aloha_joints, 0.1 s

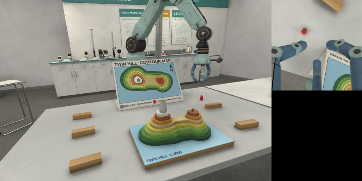R joints -36 31 111 -4 35 134, 374 277 943, 0 0 -100, -6 -100 0, 42, tips 0 -29 146, 25 14 147, -25 15 147. Torso joints 322. Base. Camera 1024 -304 1128, -92 25 -28, 28 96 -5
[-0.636, 0.546, 1.940, -0.078, 0.603, 2.331, 0.30, 0.000, -0.029, 0.146, 0.025, 0.014, 0.147, -0.025, 0.015, 0.147, 0.322, 0.000, 0.000, 0.000]

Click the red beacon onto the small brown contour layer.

[-0.702, 0.650, 1.934, -0.090, 0.502, 2.341, 0.29, 0.000, -0.029, 0.146, 0.026, 0.014, 0.147, -0.025, 0.015, 0.146, 0.322, 0.000, 0.000, 0.000]
